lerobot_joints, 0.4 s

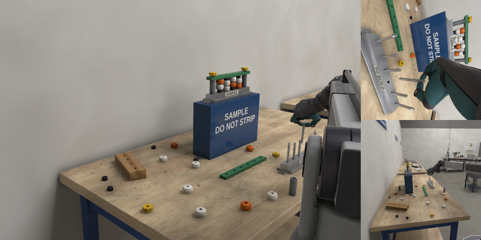R joints 79 90 238 42 -60 -111, 305 -794 142, 8 -57 -82, 99 13 1, 0, tips 19 38 103, 20 57 103, 7 32 72, -8 29 66, -17 31 59. Torso joints 670. Base. Camera 37 550 526, 50 -82 -27, -85 -52 0
{"j1.pos": 79.3, "j2.pos": 89.6, "j3.pos": 237.8, "j4.pos": 41.7, "j5.pos": -60.1, "j6.pos": -110.5, "grip.pos": 0, "thumb_x.pos": 18.7, "thumb_y.pos": 37.9, "thumb_z.pos": 103.4, "index_x.pos": 19.6, "index_y.pos": 56.8, "index_z.pos": 103.2, "middle_x.pos": 6.7, "middle_y.pos": 32.4, "middle_z.pos": 72.3, "ring_x.pos": -8.3, "ring_y.pos": 29.4, "ring_z.pos": 66.2, "little_x.pos": -17.2, "little_y.pos": 31.1, "little_z.pos": 58.6, "t1.pos": 669.8, "forward.pos": 0.0, "left.pos": 0.0, "turn_left.pos": 0.0}

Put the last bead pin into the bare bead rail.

{"j1.pos": 82.0, "j2.pos": 88.6, "j3.pos": 233.0, "j4.pos": 42.9, "j5.pos": -61.1, "j6.pos": -113.3, "grip.pos": 1, "thumb_x.pos": 19.5, "thumb_y.pos": 42.0, "thumb_z.pos": 101.3, "index_x.pos": 20.1, "index_y.pos": 53.8, "index_z.pos": 101.6, "middle_x.pos": 6.7, "middle_y.pos": 32.3, "middle_z.pos": 72.1, "ring_x.pos": -8.8, "ring_y.pos": 29.8, "ring_z.pos": 64.5, "little_x.pos": -16.1, "little_y.pos": 30.6, "little_z.pos": 60.4, "t1.pos": 669.8, "forward.pos": 0.0, "left.pos": 0.0, "turn_left.pos": 0.0}
